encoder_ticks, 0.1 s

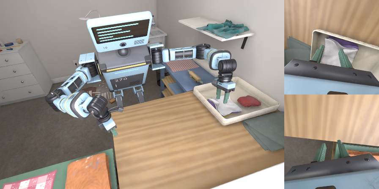R joints 122 34 -76 90 94 -98 -53, 562 -156 870, -5 13 -99, 94 34 0, 38. L joints 138 76 -95 91 92 -85 -73, 540 509 882, 22 -3 -98, -98 -3 -22, 48. Torso joints 283. Base. Camera 1069 -69 1488, -77 14 -63, 24 97 -8
3437,2433,1181,3070,3119,938,1441,38,3623,2908,962,3084,3090,1079,1220,48,283,0,0,2048

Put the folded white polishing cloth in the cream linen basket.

3437,2433,1182,3070,3119,938,1441,38,3612,2862,981,3106,3124,1049,1316,51,283,0,0,2048
